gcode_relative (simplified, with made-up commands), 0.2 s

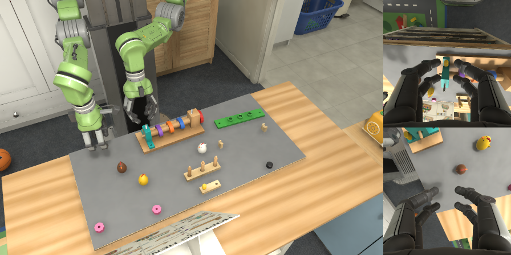R 474 -242 128, 1 6 -100, 96 -27 -1, 30, tips 18 -23 146, 18 23 146, -18 23 146, -18 -23 146. L 399 -79 95, 22 -4 -97, -1 100 -4, 25, tips 18 21 147, 18 -20 147, -18 -21 146, -18 21 147. Base. Camera 1131 -249 869, -59 30 -75, 43 90 2

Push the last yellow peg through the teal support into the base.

T1 G91 G1 X30.3 Y34.3 Z-1.5 A2.0 B-0.5 C-10.3 S18.3
T1 M100 (thumb) 0.0 2.4 0.5
T1 M100 (index) 0.0 -2.1 0.5
T1 M100 (middle) 0.0 -2.2 0.4
T1 M100 (ring) 0.0 2.2 0.4
T2 G91 G1 X2.6 Y25.7 Z27.9 A0.4 B1.6 C0.0 S24.8
